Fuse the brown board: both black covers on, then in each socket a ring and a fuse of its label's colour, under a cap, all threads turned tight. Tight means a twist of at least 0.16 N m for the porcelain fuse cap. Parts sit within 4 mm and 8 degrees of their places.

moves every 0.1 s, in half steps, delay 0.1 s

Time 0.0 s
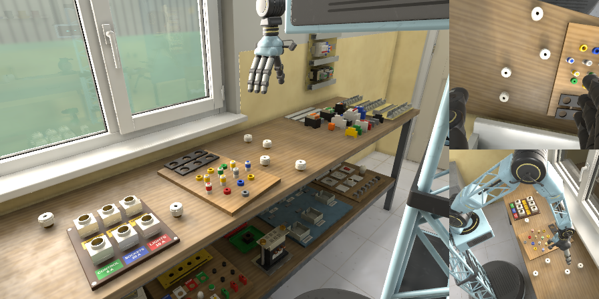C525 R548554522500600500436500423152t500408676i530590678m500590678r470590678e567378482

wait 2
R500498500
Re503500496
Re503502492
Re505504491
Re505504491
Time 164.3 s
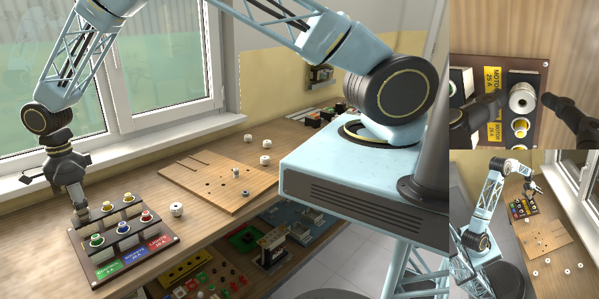C525 R394612407500600500429500570047t500464676i530624657m500535678r470621660e480467395

R500500498498398500500
R500500500498398500500
R502498502500398500500r500501499
R500498498500400500500
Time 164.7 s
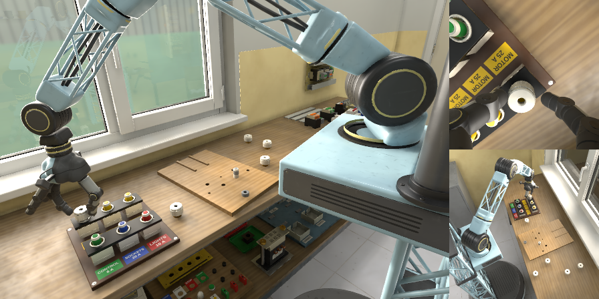C525 R395612407500600500400500491047t500464676i530624657m500535678r470625657e482467408

R500500500498402500500
R500500500498402500500
R502500500498402502500
R502500498500402502500
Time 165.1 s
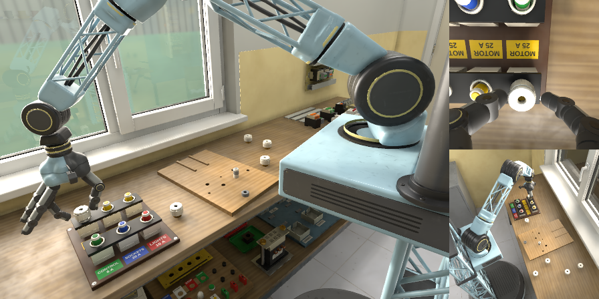C525 R395612407500600500426500433048t500464676i530624657m500535678r470625657e482469415

R502500500500402500500
R500500500500402500500
R500500500498402500500
R502500500498404500500
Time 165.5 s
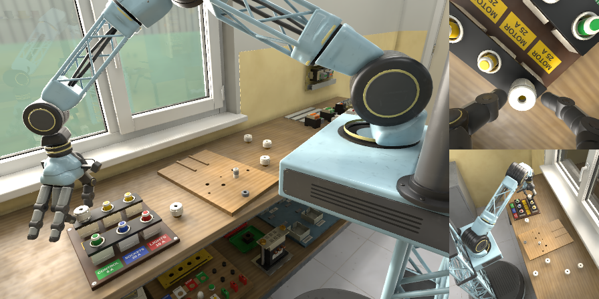C525 R395612407500600500490500401048t500464676i530624657m500535678r470625657e484472425

R502500500500406502500
R500500500500406502500
R500498502500406500500
R502500502498412500500
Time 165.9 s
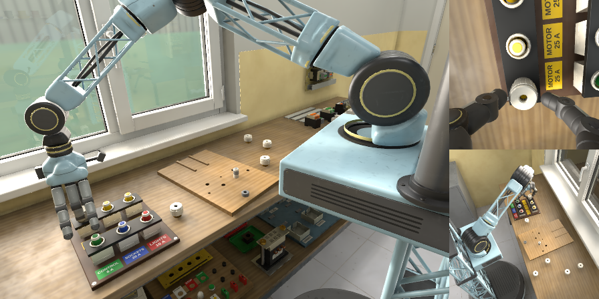C525 R395612407500600500557500418048t500464676i530624657m500534678r470625657e485476434

R500500500498426500500
R500500500500446500500
R500500500500474500500
R500500500500494502500
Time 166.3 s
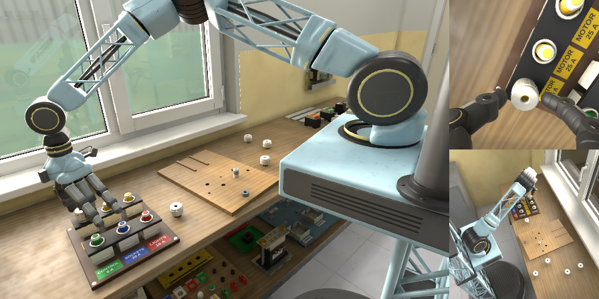C525 R395612407500600500589500455048t500464676i530624657m500534678r470625657e486480440

hold
R502500500500500500500
hold
hold
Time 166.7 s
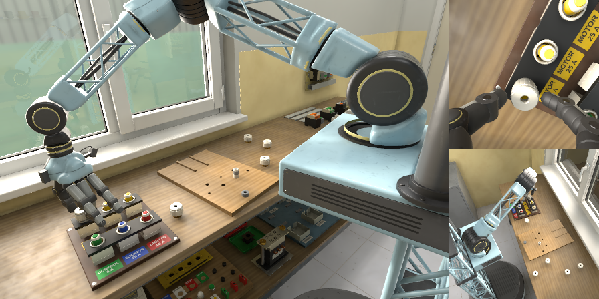C525 R395612407500600500590500456048t500464676i530624657m500534678r470625657e486480440

hold
R500500500500502500500t500502500m500499500
Rt500505500m500495500
R500498500500502500500t500506500
Rt500506500m500495500
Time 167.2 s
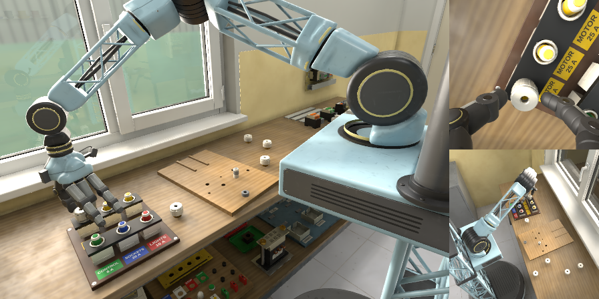C525 R395613407500600500589500455045t500465676i530624657m500533678r470625657e486480440

Rt500506500m500495500
R500500500500506500500t500506500m500495500
R500500500500528500500t500501499m500499499
R500500500500554500500t500506498i500499501m500491497r500497502
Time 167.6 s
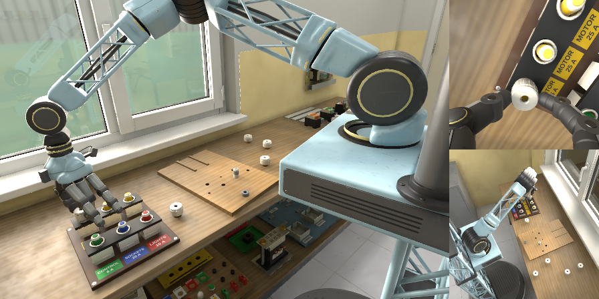C525 R395612407500600500588500453035t500471676i530624657m500529679r470625657e486480440

R500502500500576500500t500511496i500495504m500482494r500494506
R500500500500588498500t500515495i500491507m500477492r500493506
R500500498500594498500i500492507r500492506
R500500498500594500500t500515495i500492506r500492506
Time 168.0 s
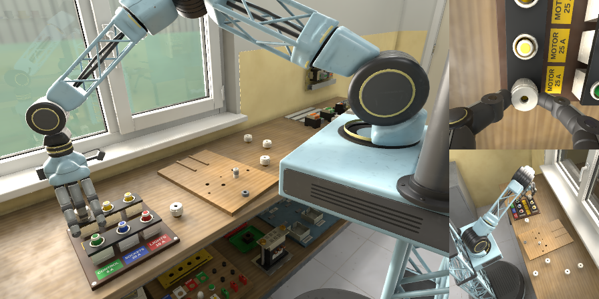C525 R395613408500600500554500416033t500472676i530620661m500528678r470620661e485476434

R500500498502594500500i500492506r500492506
R498500498500596498500i500492505r500492505
R498500498500598498500i500492505r500492505
R498500498500598500500i500492505m500479493r500492505
